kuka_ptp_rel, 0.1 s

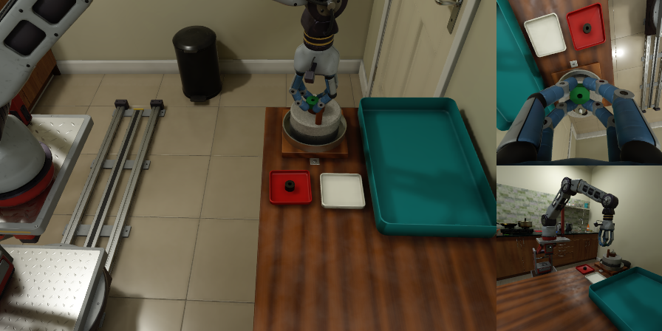R joints -15 46 71 0 63 -153, 924 182 1007, 0 0 -100, -98 21 0, 7, tips 19 -10 146, 18 13 146, -18 11 146, -18 -10 146. Torso joints 450. Camera 855 -561 1624, -8 66 -75, 100 7 -5

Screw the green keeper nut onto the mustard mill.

PTP_REL {A1 -1.09, A2 1.01, A3 -2.16, A4 -0.05, A5 1.18, A6 -2.98}
GRIP(0.0)
